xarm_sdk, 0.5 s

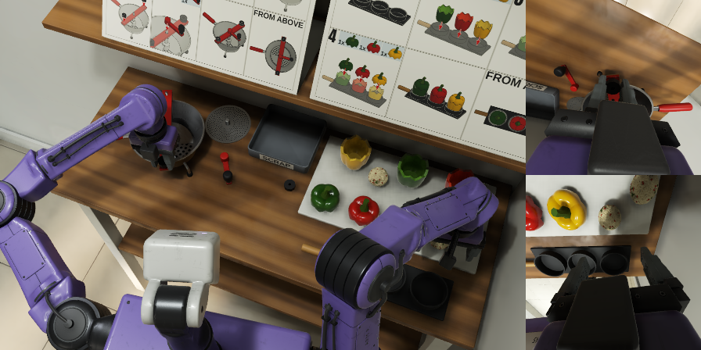R 408 -399 108, 0 0 -100, 0 -100 0, 94. L 489 243 117, 0 0 -100, 0 100 0, 27. Base. Camera -131 -185 1268, 48 15 -87, 22 -97 -4
right.set_servo_cartesian([408.2, -398.5, 108.1, 180.0, 0.0, 0.0])
right.set_gripper_position(850)
left.set_servo_cartesian([488.9, 242.6, 116.9, -180.0, 0.1, 179.8])
left.set_gripper_position(242)
base.move(0.0, 0.0, 0.0)

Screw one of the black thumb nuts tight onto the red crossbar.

right.set_servo_cartesian([408.0, -398.6, 108.0, 180.0, 0.0, 0.0])
left.set_servo_cartesian([488.5, 242.1, 117.7, -180.0, 0.1, 177.2])
left.set_gripper_position(341)
base.move(0.1, 0.0, 0.0)
